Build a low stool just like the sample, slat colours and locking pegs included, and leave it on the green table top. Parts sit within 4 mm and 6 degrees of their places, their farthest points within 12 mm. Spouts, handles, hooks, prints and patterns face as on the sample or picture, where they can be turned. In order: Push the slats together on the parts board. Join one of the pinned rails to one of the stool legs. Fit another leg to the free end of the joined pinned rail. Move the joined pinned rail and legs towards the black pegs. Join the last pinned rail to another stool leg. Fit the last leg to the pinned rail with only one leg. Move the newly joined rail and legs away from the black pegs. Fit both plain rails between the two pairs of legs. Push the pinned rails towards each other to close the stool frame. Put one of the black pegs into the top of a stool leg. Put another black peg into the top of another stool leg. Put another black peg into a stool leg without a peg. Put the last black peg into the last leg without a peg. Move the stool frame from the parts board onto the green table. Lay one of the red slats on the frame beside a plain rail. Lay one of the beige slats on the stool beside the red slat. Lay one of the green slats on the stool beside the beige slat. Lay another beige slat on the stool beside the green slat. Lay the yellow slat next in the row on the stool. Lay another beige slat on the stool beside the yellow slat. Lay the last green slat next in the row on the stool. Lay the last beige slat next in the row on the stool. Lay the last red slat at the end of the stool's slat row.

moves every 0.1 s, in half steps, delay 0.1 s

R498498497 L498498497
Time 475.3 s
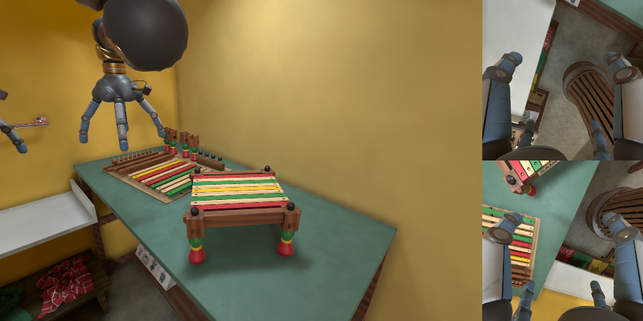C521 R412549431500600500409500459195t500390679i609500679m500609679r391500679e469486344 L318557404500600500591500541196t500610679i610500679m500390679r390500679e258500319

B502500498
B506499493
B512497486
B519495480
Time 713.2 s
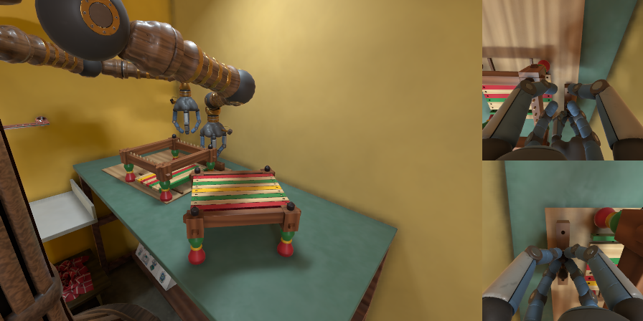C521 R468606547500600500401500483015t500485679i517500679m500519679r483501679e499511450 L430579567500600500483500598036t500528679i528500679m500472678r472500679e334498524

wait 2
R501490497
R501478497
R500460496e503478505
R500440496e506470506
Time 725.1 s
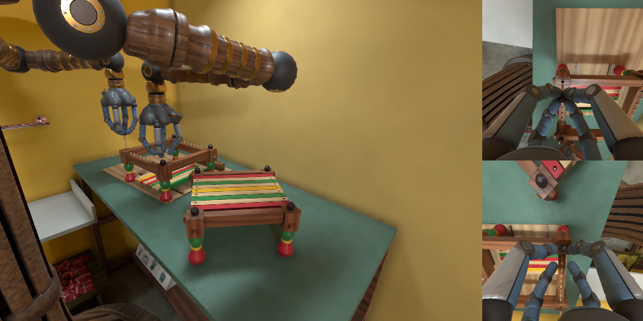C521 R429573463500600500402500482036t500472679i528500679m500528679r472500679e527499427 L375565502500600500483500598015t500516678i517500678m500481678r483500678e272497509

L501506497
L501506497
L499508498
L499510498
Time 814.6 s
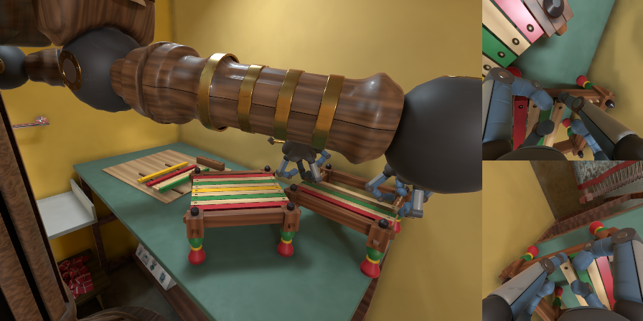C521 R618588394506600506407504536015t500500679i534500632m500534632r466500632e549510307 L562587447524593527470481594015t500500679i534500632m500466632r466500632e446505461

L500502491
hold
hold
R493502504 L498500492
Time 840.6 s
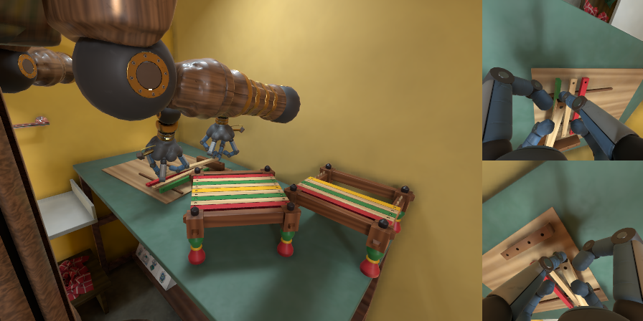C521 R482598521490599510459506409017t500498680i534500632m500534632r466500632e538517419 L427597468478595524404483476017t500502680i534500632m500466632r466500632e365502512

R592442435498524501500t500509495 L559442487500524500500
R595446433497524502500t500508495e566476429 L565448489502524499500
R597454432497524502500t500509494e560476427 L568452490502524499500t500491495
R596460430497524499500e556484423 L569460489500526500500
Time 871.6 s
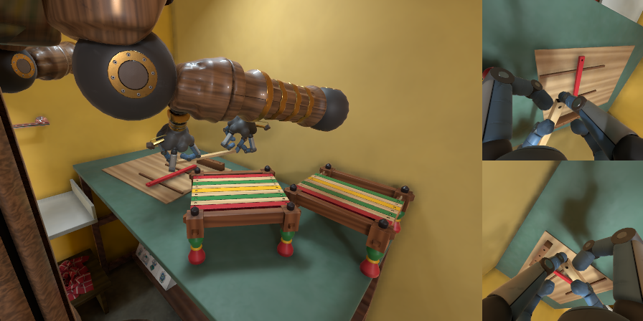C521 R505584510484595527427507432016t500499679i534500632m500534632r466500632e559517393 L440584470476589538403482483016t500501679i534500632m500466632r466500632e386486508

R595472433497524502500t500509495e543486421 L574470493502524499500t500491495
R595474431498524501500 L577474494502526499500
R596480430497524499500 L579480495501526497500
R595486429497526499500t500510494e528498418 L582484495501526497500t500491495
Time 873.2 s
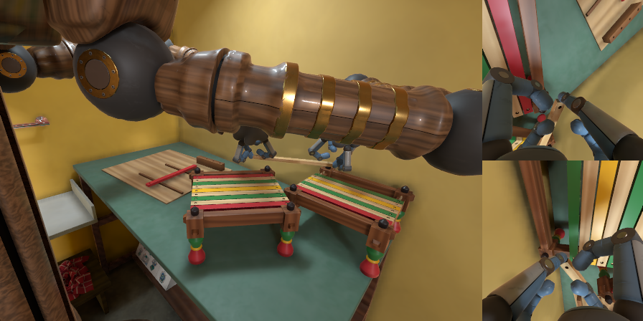C521 R594575446508595529401506508015t500500679i534500632m500534632r466500632e573514320 L521576467511589544422480559016t500501679i534500632m500466632r466500632e428486488

R582494422500530500500e493496454 L623494491500532496500e557518454
R581494423500530500500e493496463 L625492490500532496500e560522448
R580494426500530500500t500510493e493498467 L624492488500532496500e562524443
R577494429499530498500e494498473 L623494486500532496500e563530437
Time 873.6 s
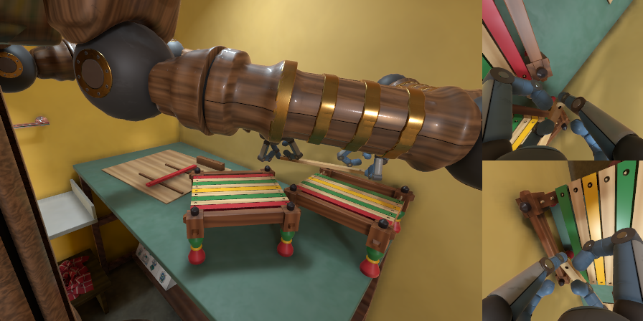C521 R615575428515595527405506531015t500500679i534500632m500534632r466500632e570513309 L548575466520590540437481575015t500500679i534500632m500466632r466500632e441490477

R572494432499528498500e496498480 L622494485502532495500e566532429
R564498439500526500500t500510494e496500484 L618498485502528495500t500490494e564538421
R546520456500520500500 L586520486500522496500e551540431
R525542475500512500500 L552542487500514496500
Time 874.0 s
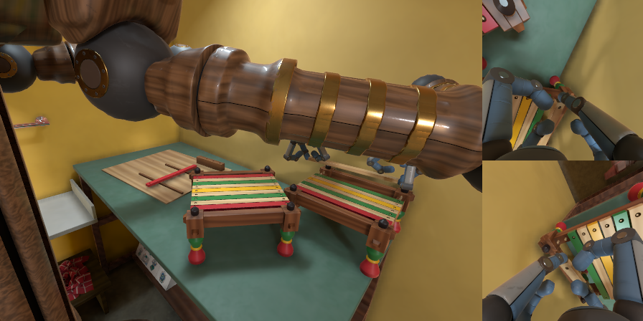C521 R632575413520595523413506550014t500500678i534500632m500534632r466500632e569513304 L574575464528590535454481587015t500500679i534500632m500466632r466500632e453496461

R505542493 L525544491
R497530502t500509495e499518510 L507532492500504496500
R491516505e499506507 L498516492
Re501502506
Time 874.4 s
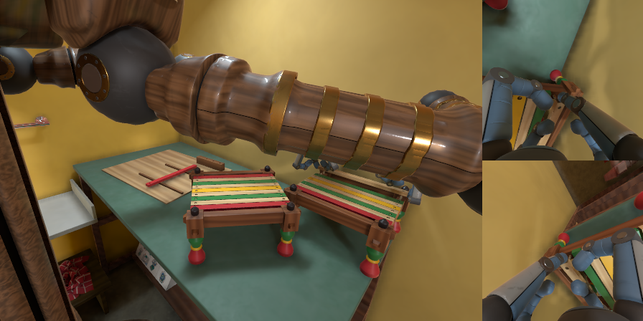C521 R635584411521595522415506553014t500500678i534500632m500534632r466500632e568517304 L578584464530589533458481589015t500500679i534500632m500466632r466500632e455501459

Lt500491494
hold
Rt500509494
hold
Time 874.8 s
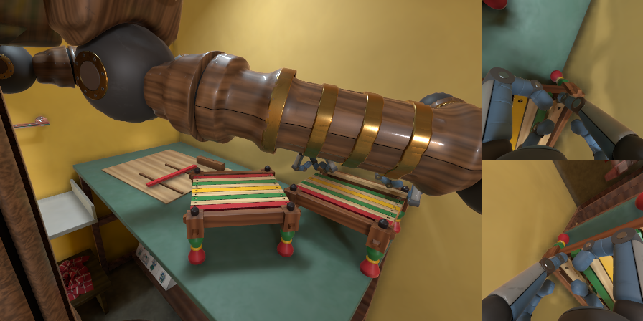C521 R634584411521595522415507553015t500500679i534500632m500534632r466500632e568517304 L578584464530589534458481589014t500499678i534500632m500466632r466500632e455501459

Lt500492495
R491500505 L501500493
R490508503 L501508493
R491512505t500509495 L501512493
R493510508 L502510495
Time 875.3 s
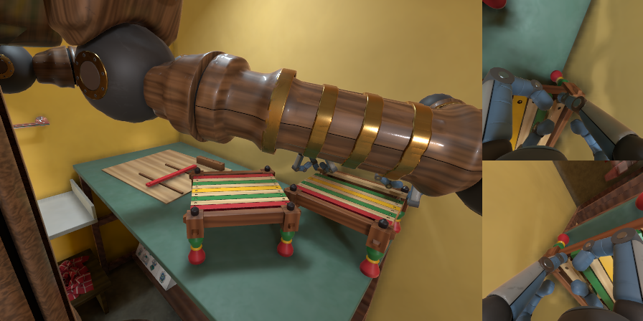C521 R634586411521595522415507553015t500500678i534500632m500534632r466500632e568518304 L578586464530589533458481589014t500499678i534500632m500466632r466500632e455503459

R495508507 L503508496t500493496
R494508506 L502510495
R491506505 L501508493
L500502491
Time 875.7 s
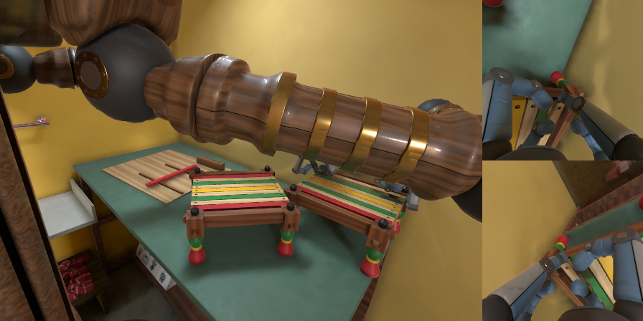C521 R635588411521595521415507553014t500501678i534500632m500534632r466500632e568519304 L579588464530589533458481589015t500500678i534500632m500466632r466500632e456504458

Rt500508495
hold
hold
R496500505 L499500494
R498502501 L495504496
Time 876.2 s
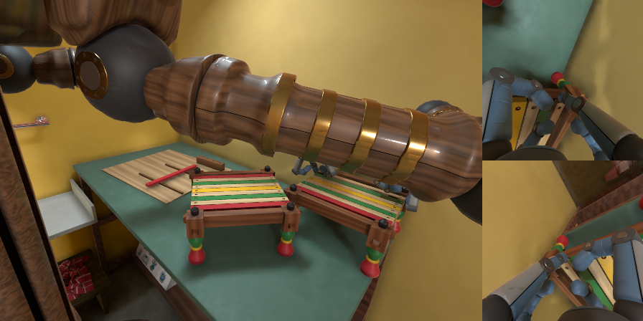C521 R634589411521595522415507553014t500500678i534500632m500534632r466500632e568519305 L579589464531589534458481589015t500500679i534500632m500466632r466500632e456504458

R507502492 L485504506
R517498481t500506496 L475498516
R519486480 L474488519t500497498
R511476487t500495503 L482478512t500505503
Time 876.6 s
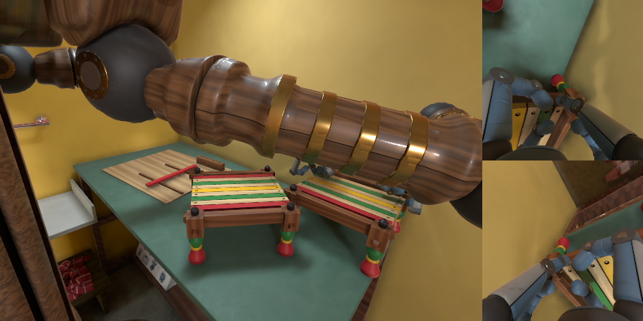C521 R638589409520595522415506552007t500508674i534500632m500534632r466500632e568520304 L576589467531589533458481589008t500493674i534500632m500466632r466500632e452504464

R498468497t500493504 L496470497t500507504
R484466509t500494504 L510466485
R469478526e507486517 L526478472
R459494537 L534494463t500501501
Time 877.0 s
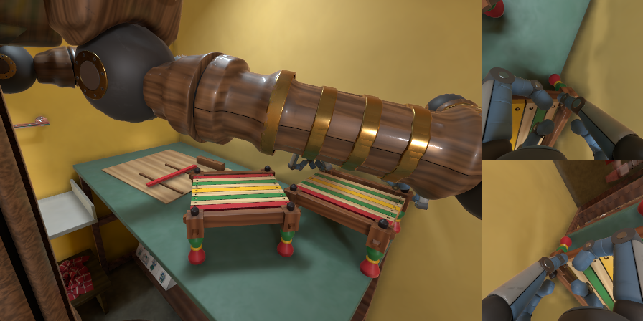C521 R636583409521595522415506552014t500501678i534500632m500534632r466500632e568516304 L577583466531589533458482589014t500499678i534500632m500466632r466500632e454502460

R471506523 L522508474
R488514507 L504514491
R496516500 L496516500
R496516500 L496516500e508512486
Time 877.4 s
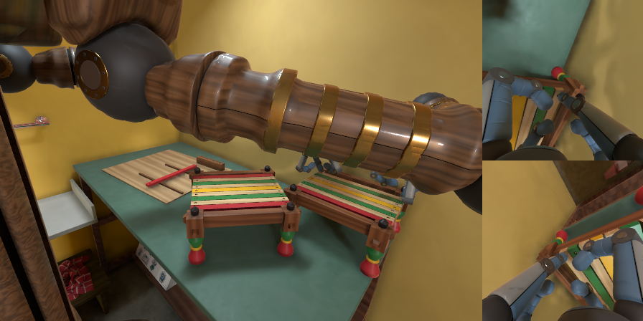C521 R632585414521595522415507552014t500501678i534500632m500534632r466500632e569518305 L581585462531589533458481589015t500500679i534500632m500466632r466500632e457504455

R496518500t500499501 Le506508485
Rt500498501 L498516497
Lt500502501
Rt500498501
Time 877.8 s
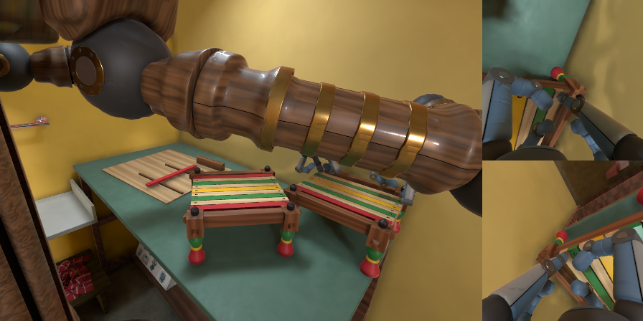C521 R632585413522595522415507552013t500502678i534500632m500534632r466500632e569518305 L581585462531589534458481589014t500499678i534500632m500466632r466500632e458503455

R497514502t500497501 L498514497
R495502503498500501500t500496501 L496502497497500499500t500503501
R491486505t500496502 L493486499496500497500
R480464513500494500500 L470464503496496497500
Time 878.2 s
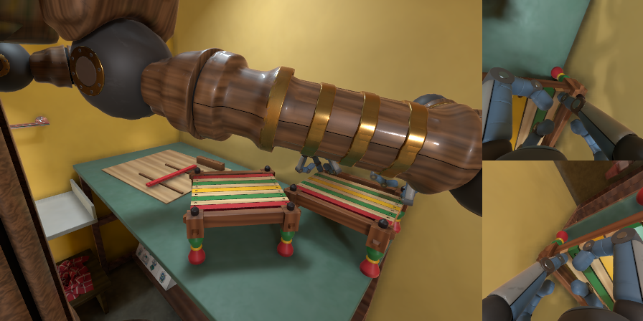C521 R632585414521595521415507552015t500500678i534500632m500534632r466500632e569517306 L581585462532589533458482589015t500500679i534500632m500466632r466500632e456503457

R464448525502488499500 L440446508499488498500
R440460540503482498500t500501499e505488513 L407462510500482500500t500499500e455462559
R425486554503476498500t500502499e507500521 L385488511500476500500e450470567
R420502563502474499500e507510528 L377502514500472500500e446476562
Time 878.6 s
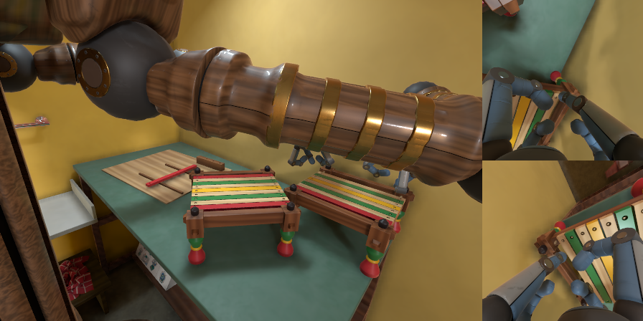C521 R623577421520595525410508543016t500499679i534500632m500534632r466500632e570514307 L566578464529589536449483584016t500501679i534500632m500466632r466500632e445494472

R421504567502474499500e508514535 L377504514499472503500e447480557
R418502566504472500500e507514537 L376504512499472503500e448482550
R413500567504472500500e506512540 L375502510499470503500e449486544
R408500569504472500500e508512548 L376502507499470503500e452490541
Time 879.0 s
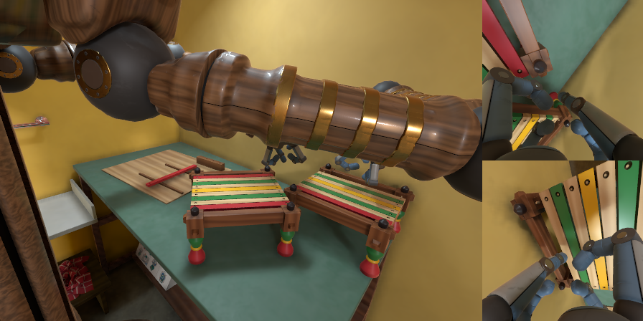C521 R605579436515594530403508523015t500500679i534500632m500534632r466500632e571516314 L539579467522588541432484571016t500501679i534500632m500466632r466500632e432489485

R407502572504472500500e507514553 L376504507501470502500e450492537
R407504575504472500500e508514560 L376506507501468502500e451494536
R405502576504472500500e506512563 L380504507499468503500e451496532
R404502574503472501500e504514569 L382502506499470503500e454498528
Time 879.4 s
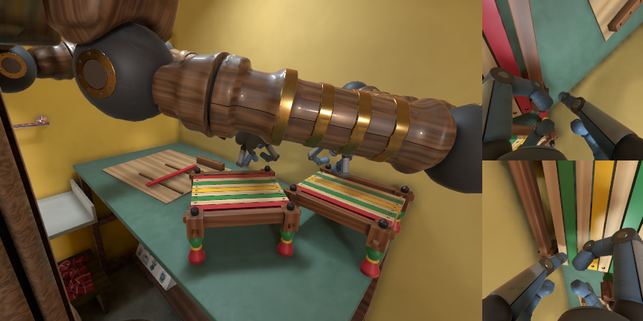C521 R584579454508593536400508502015t500500679i534500632m500534632r466500632e573518326 L512580469513588546417484554016t500501679i534500632m500466632r466500632e419486494

R404502574503472501500e503514571 L387502506499470503500e456498527
R404500574504474500500e500512573 L390504504499470503500e456500524
R403500572505474502500e498510574 L393504505502472503500e458502523
R403502572505474502500e495510578 L396504503502472503500e458504523
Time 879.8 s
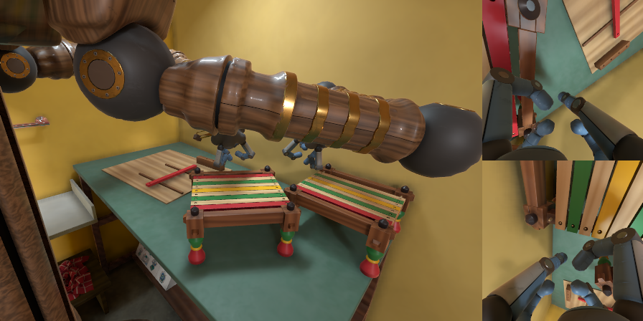C521 R563580471500592538402508481015t500500679i534500632m500534632r466500632e573520342 L487580470502588547408484535016t500501679i534500632m500466632r466500632e408485500

R402502571503474501500e491512583 L401504503499472503500e458504519
R400500572503474501500e488512585 L403504503499472503500e456504520
R400500572505476502500e483510585 L404504505501472502500e455504518
R401504569505476502500e479510585 L408504503501472502500e454506516
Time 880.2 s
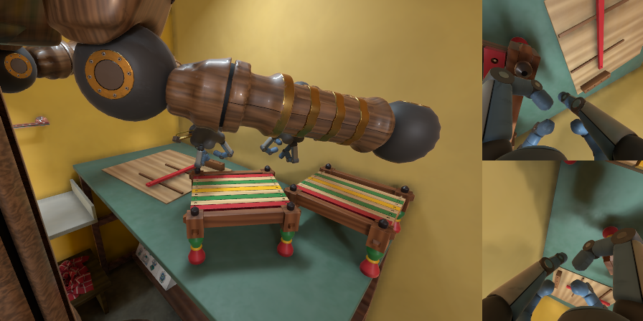C521 R541581487492591540408508462015t500500679i534500632m500534632r466500632e570521360 L466581471492588547403483515016t500501679i534500632m500466632r466500632e397485505

R400506567504476503500e475512587 L411506501501472502500e453510519
R400508567504476503500e469514588 L415510504499474503500e453512515
R398512568504476503500e464516587 L418514505499476503500e452512513
R399518565505476502500e459518587 L420520504501474502500e457502510
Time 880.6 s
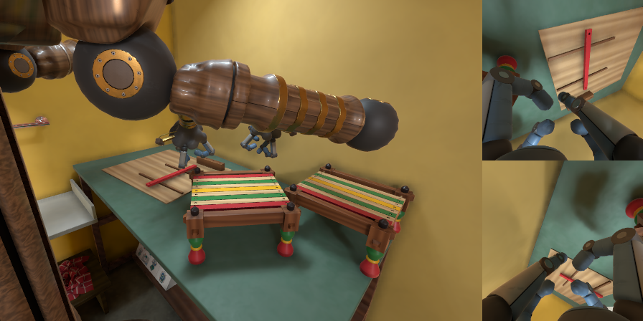C521 R518583503483590539416507446015t500500679i534500632m500534632r466500632e564523379 L447583472483588545402483495016t500501679i534500632m500466632r466500632e386487508

R400522563504478500500e454520585 L424524503501474502500e470478503
R399526561503478501500e450520583 L428528506501476502500e468484504
R401530560504478503500e445520581 L429530505501478502500e459508509
R402536559504478503500e440524577 L432536506498476501500e453526510
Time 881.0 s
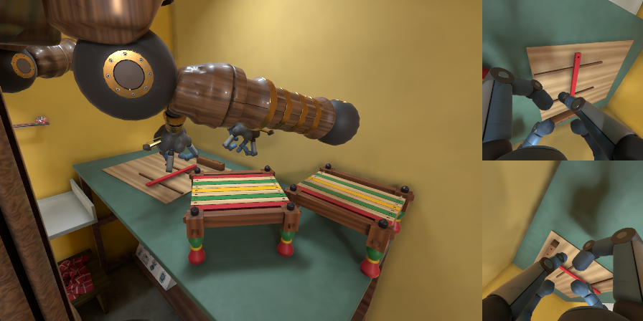C521 R496588518475590537428508432015t500500679i534500632m500534632r466500632e553527398 L430589474474587542404483477016t500501679i534500632m500466632r466500632e378485510

R401540557504478503500e436526574 L437542506498478501500e454530512
R402546555504480503500e430528571 L439546506501478502500e456534508
R406550553504480503500e426530569 L440548508501478502500e457536510
R406550553504480503500e420528565 L443550509500480500500e455536505
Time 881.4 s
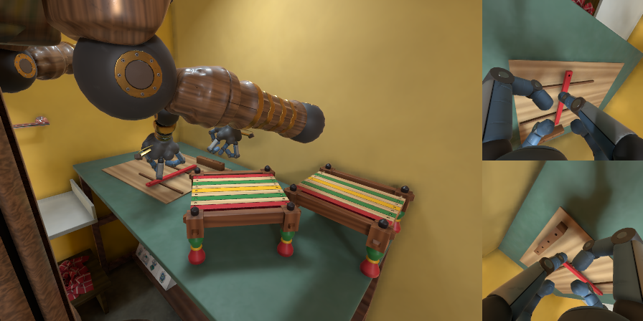C521 R474598531467588533440507420015t500500679i534500632m500534632r466500632e538532414 L415599475467587536410482460016t500501679i534500632m500466632r466500632e368493512

R406550550504482503500e414526564 L445550508500480500500e455534505
R413544546504484503500 L449544508500480500500
R423538538503486501500 L457538506500484500500
R446526526504490500500 L471528502500488500500
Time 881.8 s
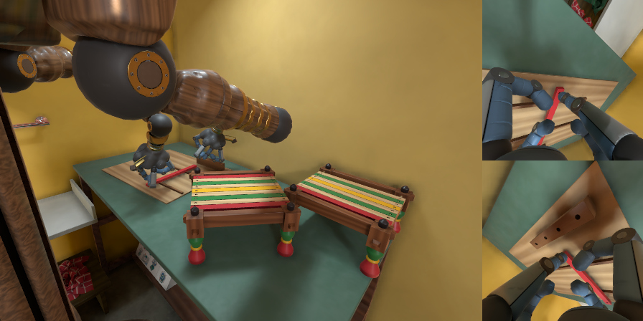C521 R453609542461587528452507412015t500500679i534500632m500534632r466500632e519537427 L403610478461587531417482447016t500501679i534500632m500466632r466500632e358499512

R469514515503494501500 L484516500501492502500e474536498
R491504505 L495504498e479526500
R500500500503500501500 Le491508500
hold
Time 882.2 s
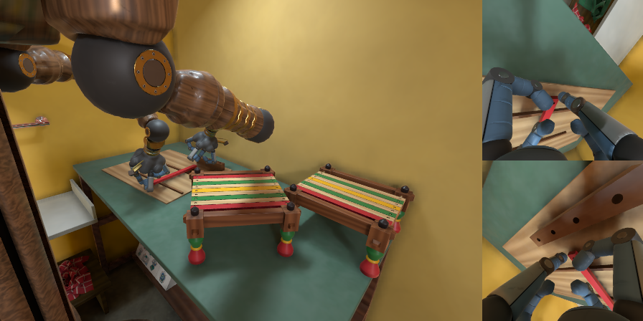C521 R447613545459587527456507411015t500500679i534500632m500534632r466500632e515538429 L400614478459587529420481443016t500501679i534500632m500466632r466500632e355504512

hold
R505504497500502500500 L498504501
R508512498500504500500 L497510504501502502500
R508520498 L499520503
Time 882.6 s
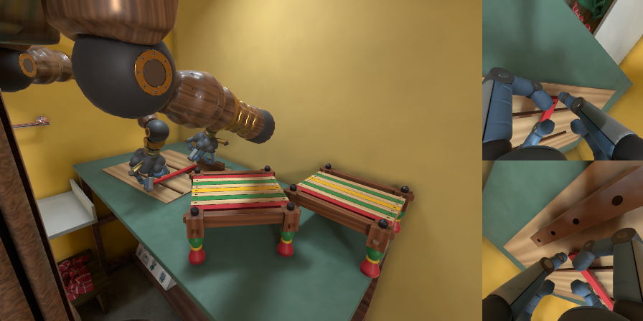C521 R447614545459587528455508411015t500500679i534500632m500534632r466500632e515539429 L399614478459587529420481443016t500501679i534500632m500466632r466500632e355505512

R505526497503502501500 L500526500500502500500
R503524498 L499524498500502500500
R502518495 L502516499e509508500
R498506492e497500504 L504508503
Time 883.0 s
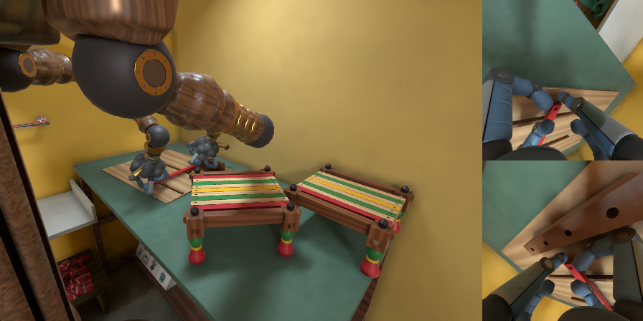C521 R448619546459586530454509412015t500500679i534500632m500534632r466500632e514542428 L399620479459586530419481444016t500501679i534500632m500466632r466500632e356508512

R496500489 L506500506
R493496488 L508498507
R491498484 L509498509
R494498490 L508498507
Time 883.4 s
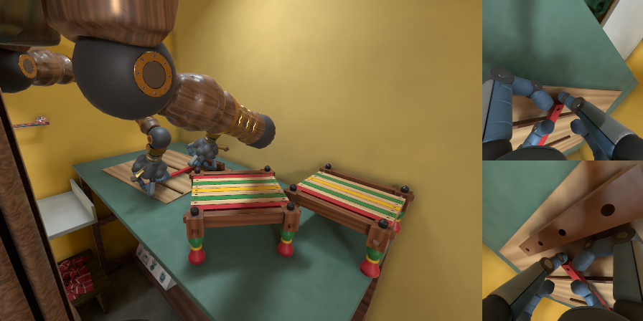C521 R447620544460586530454509412015t500500679i534500632m500534632r466500632e516542427 L401620481459586530419481444016t500501679i534500632m500466632r466500632e356508512

R495498491 L505498504t500499499
Lt500497498
hold
Rt500504498 Lt500495497
